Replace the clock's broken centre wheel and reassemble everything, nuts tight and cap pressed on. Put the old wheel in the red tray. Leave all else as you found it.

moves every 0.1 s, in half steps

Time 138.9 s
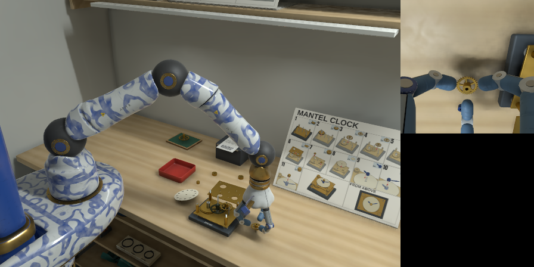C527 R544685460501600499454501589034t500475633i522513632m478513632e481570469

R500480500
R500488500
hold
hold
R490478507500508500500t500503500i498499500m502499500
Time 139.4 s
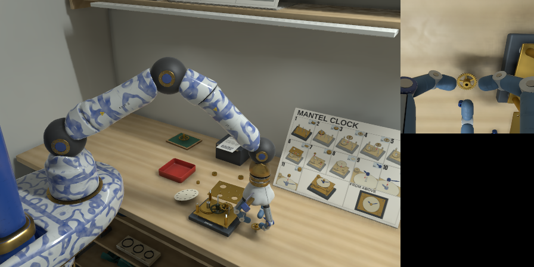C527 R544683460501600499454501589034t500475633i522513632m478513632e480569469

R478456517500520500500t500505500i496498500m504498500
R456442533501536499500t500505500
R438438546503552500500i496497500m504498500
R428444556501562501500t500500499i498498499m502498499
R428456556501562501500t500499500i499499500m501499500e441450551
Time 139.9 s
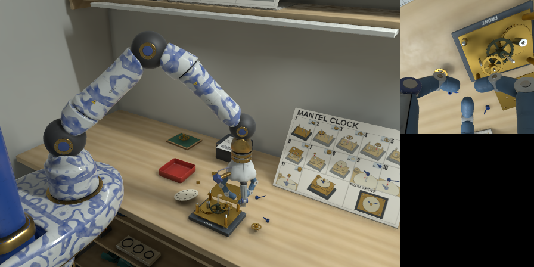C527 R529667471501600500495501600024t500480632i517510632m483510632e468554477

R441482546501550501500t500500499i498499499m502499499
R459504530500536503500t500504498i495497497m505497497
R480508514500518503500t500501500i499500500m500499500
Rt500502500i497498499m503498499
R499500501501500501500t500499501i502501502m498501502
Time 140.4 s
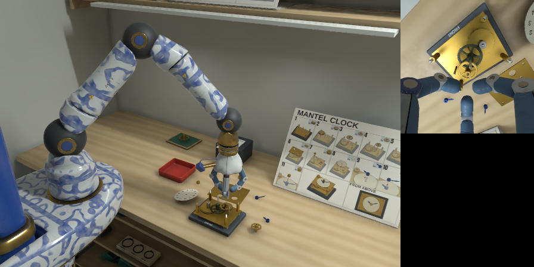C527 R522667477500600500517500599018t500482631i514508631m486508631e461549483

R500500500t500499501i502501502
R500504500t500499501
R500518500
R500532500
R500540500
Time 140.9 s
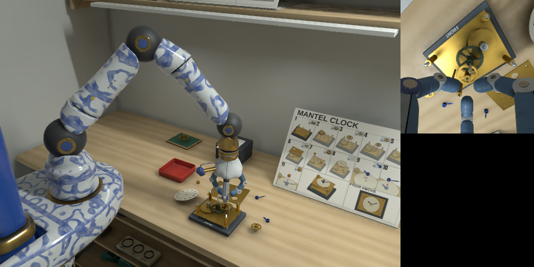C527 R522672477500600500517500599021t500481632i516509633m484509632e464551483

R499542501
R500540500
R500536500
R500520500
R500506500
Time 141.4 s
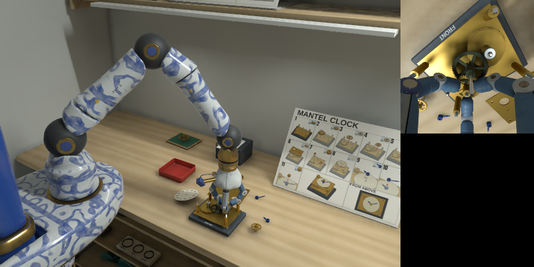C527 R522680477500600500517500599021t500481632i516509633m484509632e468556483

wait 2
Rt500503500i498499500m502499500
Rt500505500i496498500m504498500
Rt500505500
Rt500504500i496497500m504498500
Rt500504500i496497500m504498500
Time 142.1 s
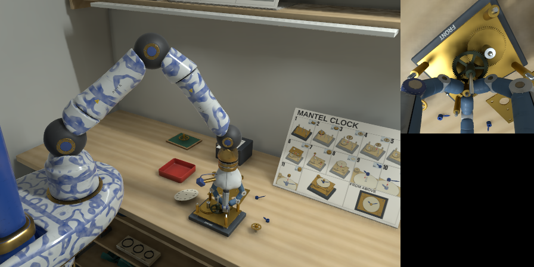C527 R522680477500600500517500599012t500486632i512507633m488507632e468556483

Rt500504500i496497500m504498500
Rt500499500i499500500m504498500
Rt500503497i494497495m505497496
Rt500508494i488493490m510494491
Rt500509494
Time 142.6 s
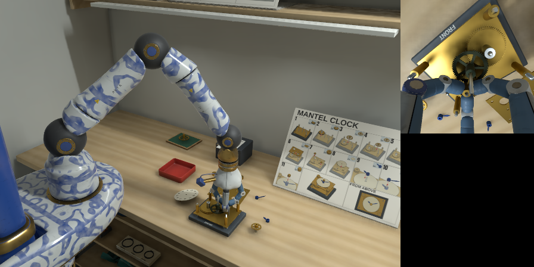C527 R522680477500600500517500599007t500488632i510506632m491505632e468556483

Ri490494493
hold
hold
R500490500
R500480500
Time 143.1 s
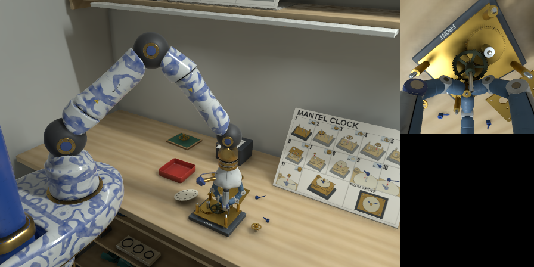C527 R522679477500600500517500599006t500488632i510506632m491505632e468556483

R499468499
R499458499
R500450500
R504454501
R526468511
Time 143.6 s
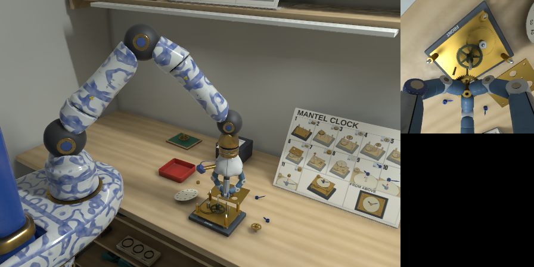C527 R523668477500600500517500599006t500488632i510506632m491506632e463550483

R551488519500498500500
R572516529
R584542532500496500500i490492492m509493492
R585558533t500509494i488492490m511492491
R577564530501498499500t500510493i487491489m512492489
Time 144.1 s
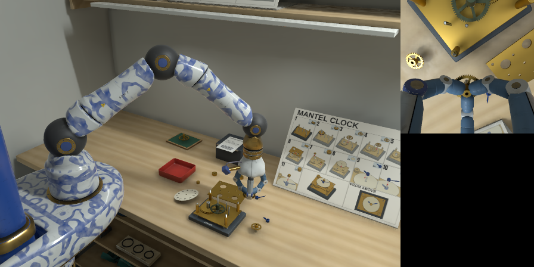C527 R542676486499600500515500599006t500488632i510506632m491505632e474565486

R553560521503498497500t500511492i486490488
R533552512e526552508
R514540506m513491489
R503528503
R500516500t500509494i488491490m511492491
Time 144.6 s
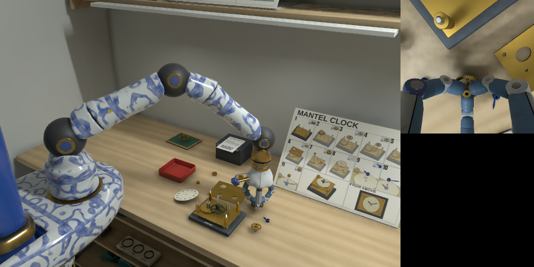C527 R548687488500600501514499599006t500488632i510506632m491505632e481578488

Rt500507495i491493492m508494493
hold
Ri491493493
Rt500506497i493494495m506495495
Rt500502499i498498499m502498499
Rt500499500i500501500m499500500
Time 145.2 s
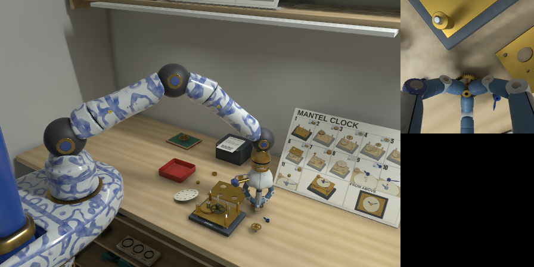C527 R549688488500600501514499599007t500488632i510505632m491505632e482578488

Rt500499500i501501500m499501500
Rt500498500i502501500m498501500
Rt500498500i502501500m498501500
Rt500495500i505503500m495503500
Rt500494500i506503500
Rt500496500i504502500
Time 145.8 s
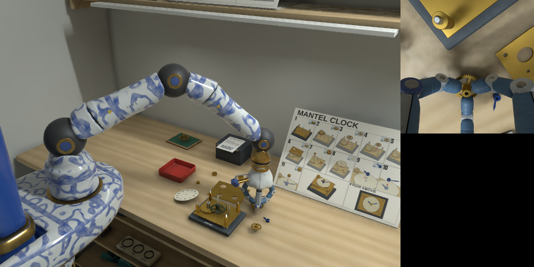C527 R549688488500600501514499599018t500482632i515508632m486508632e482578488

hold
R500496500
R500482500m499501501
R496464499500502500500t500501500
R479452493500520500500
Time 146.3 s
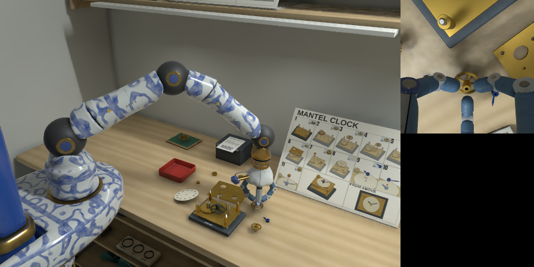C527 R548684488500600501514499599022t500480632i516509632m484510633e480575487

R460446486499540501500
R442446479499560501500
R428450474500572500500
R419454471500582500500
R418460470500584503500
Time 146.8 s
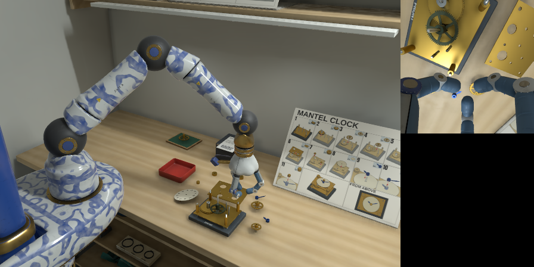C527 R532670482502600501565499576022t500481632i516509632m484510633e467558490

R419470471500582503500
R425480474500576503500e452466517
R442496479500560503500e468482516
R462510488500538503500e487494510
R482510493499520501500e497498506
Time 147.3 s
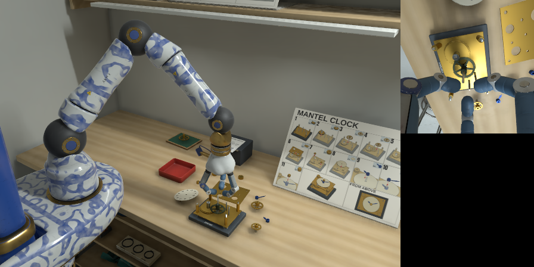C527 R516667476501600501597499526022t500481632i516509632m484510633e457549492

hold
hold
hold
R500516500
R500534500
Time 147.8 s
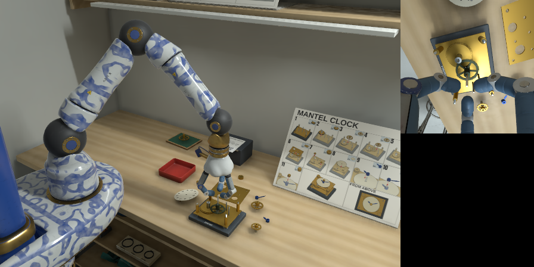C527 R515668475500600500597500523022t500481632i516509632m484510633e458550493

R500542500
R500542500
R500540500
R501536499
R500522500
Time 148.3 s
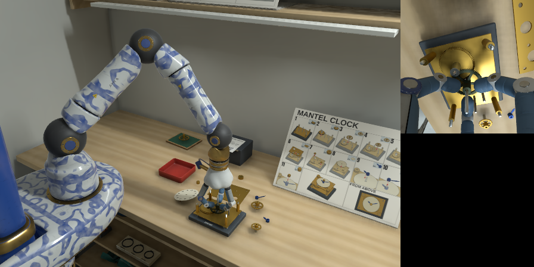C527 R515680475500600500597500523022t500481632i516509632m484510633e464556493

hold
hold
hold
R500500500t500502501i498499501m502498500
Rt500505501i496498501m504497500
Rt500505500i496498500m504497500
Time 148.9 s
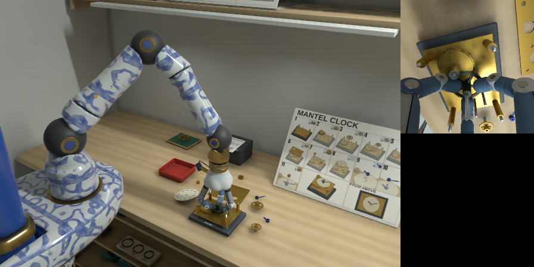C527 R515680475500600500597500523020t500482633i516509633m485509633e464556493

Rt500505500i495497500m505497500
Rt500505500i495497500m505497500
Ri495497500m505497500
Rt500500499i499499499m502499499
Rt500504496i493496494m507496494
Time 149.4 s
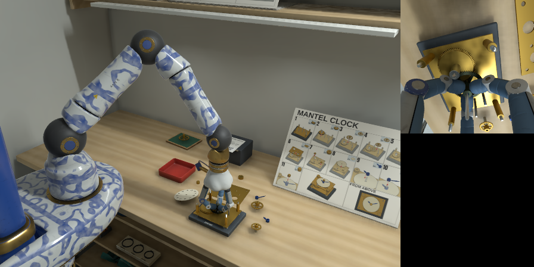C527 R515680475500600500597500523008t500488634i511506634m490506634e464556493

Rt500509493i488493489m513493489
Rt500512491i484491486m515491486
Rt500511492
Ri485492488m515492488
hold
hold
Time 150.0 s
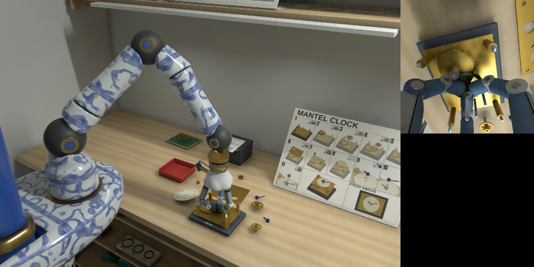C527 R515681475500600500597500523006t500489632i510505632m490505632e464556493

R500490500
R500478500
R500464500
R500456500
R500448500
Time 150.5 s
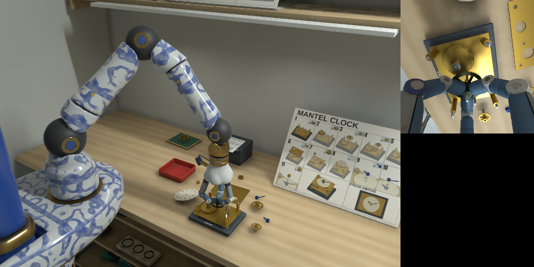C527 R515673475501600500597499523006t500489632i510505632m490505632e460552492

R500446500
R499446501
R497444503
R489438523
R476438547
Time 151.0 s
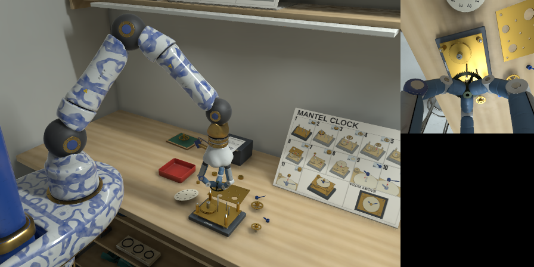C527 R514660476501600500597499523006t500489632i510505632m490505632e451544491

R463458572
R454484590e447486529
R451504595
R450516597
R450526597
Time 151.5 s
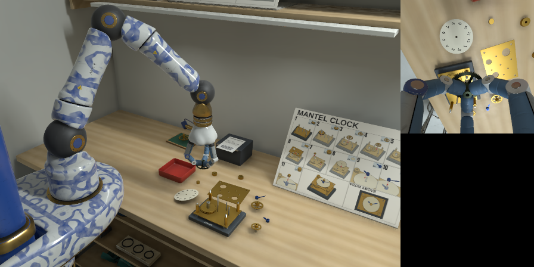C527 R501654500501600499597500523006t500489632i510505632m490505632e437540498

R451532595
R454536592501500501500
R453540594
R453544591
R453546588
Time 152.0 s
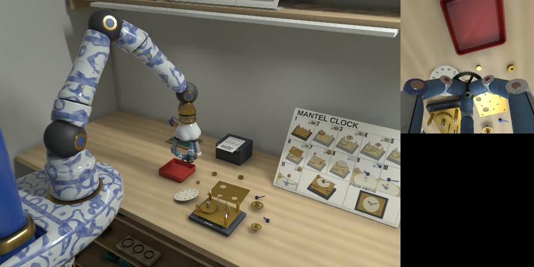C527 R488665525500600499597500522006t500489632i510505632m490505632e432545510

R457548584
R461550577e485534550
R471548558
R482538536
R490520516
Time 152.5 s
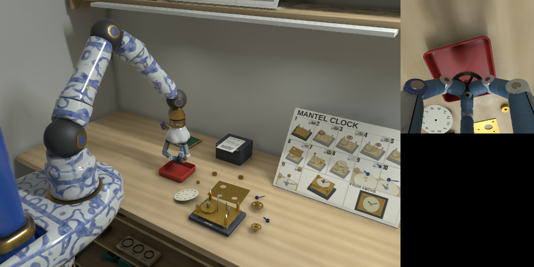C527 R478677543500600499597501522006t500489632i510505632m490505632e429554521

hold
hold
hold
hold
hold
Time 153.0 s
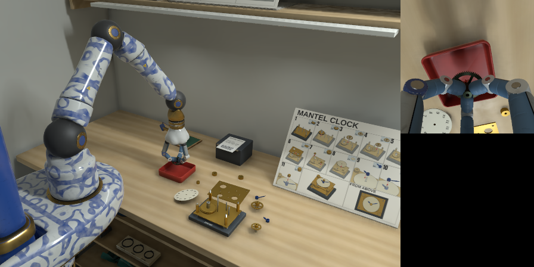C527 R478678543500600500597500522006t500489632i510505632m490505632e429554522

R499510496
R496522490
R496526490
R497528492
R497528494
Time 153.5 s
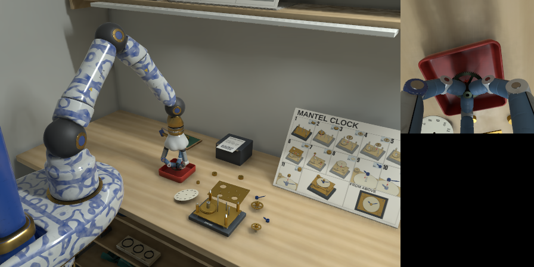C527 R477684542500600500597500522006t500489632i510505632m490505632e431556523

R499526499
R500514500
R500504500
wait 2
Rt500508495i488493491m512494491
Rt500503498i496497497m504498497
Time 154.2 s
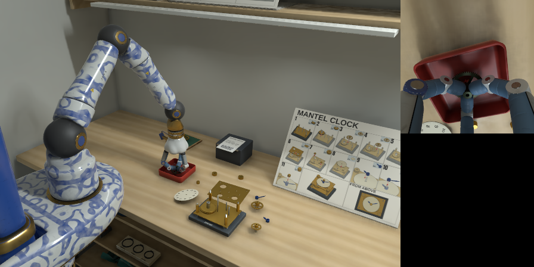C527 R477687541500600500597500522006t500489632i510505632m490505632e433558524

Rt500499500i501500500m499500500
Rt500498500i501501500m499501500
Rt500498500i501501500m498501500
Rt500498500i502501500m498501500
Rt500494500i505503500m495503500
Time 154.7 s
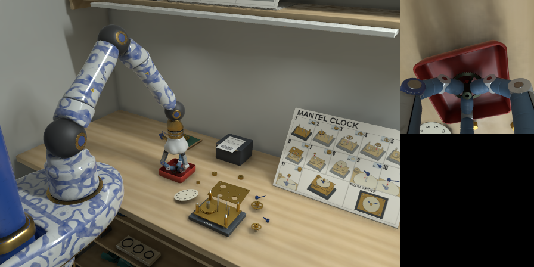C527 R477687541500600500597500522012t500486632i512507632m488506632e433558524

Ri505503500m495503500
hold
hold
R500496500
R500480500
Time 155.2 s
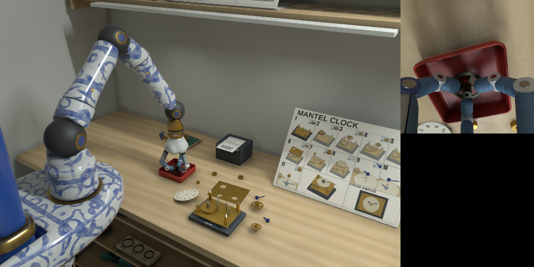C527 R477687541500600500597500522022t500481632i517509632m483509632e433558524

R500462503
R500442511
R502428524t500500501
R503430548
R504444571
